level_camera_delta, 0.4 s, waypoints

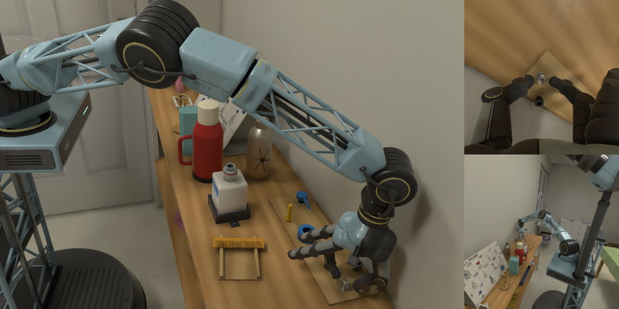R 280 665 569, -6 100 3, -82 -7 57, 28, tips 0 -27 176, 30 122 159, 0 25 178, -30 125 157. Base. Camera 714, 2 53 85, 100 -4 0

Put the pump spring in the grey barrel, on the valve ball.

R500507500500500500487t500508500i500503497m500494500r500500500 B500500500
